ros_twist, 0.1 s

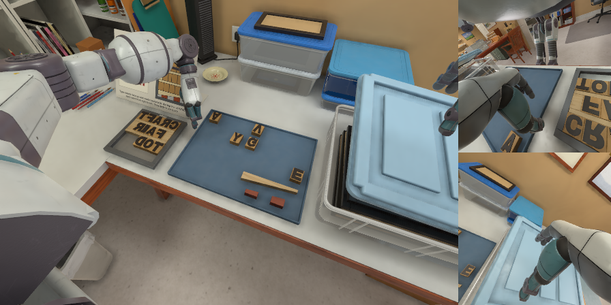R 652 -168 1199, 0 0 -100, 100 0 0, 119, tips 21 -14 152, 30 130 154, 6 130 155. L 624 476 872, -13 2 -99, 57 82 -6, 37, tips 21 -18 153, 22 -98 155, 9 -54 93. Camera 164 37 1465, 52 30 -80, 50 -87 0

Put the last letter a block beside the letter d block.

right_twist: {linear: {x: 0.000, y: 0.000, z: 0.000}, angular: {x: 0.00, y: 0.00, z: 0.00}}
right_gripper: {position: 0.119}
right_thumb: {thumb_x: 0.000, thumb_y: 0.000, thumb_z: 0.000}
right_index: {index_x: 0.000, index_y: 0.000, index_z: 0.000}
right_middle: {middle_x: 0.000, middle_y: 0.000, middle_z: 0.000}
left_twist: {linear: {x: 0.119, y: -0.120, z: 0.011}, angular: {x: 0.00, y: 0.07, z: -1.70}}
left_gripper: {position: 0.037}
left_thumb: {thumb_x: 0.000, thumb_y: 0.000, thumb_z: 0.000}
left_index: {index_x: 0.000, index_y: 0.000, index_z: 0.000}
left_middle: {middle_x: 0.000, middle_y: 0.000, middle_z: 0.000}
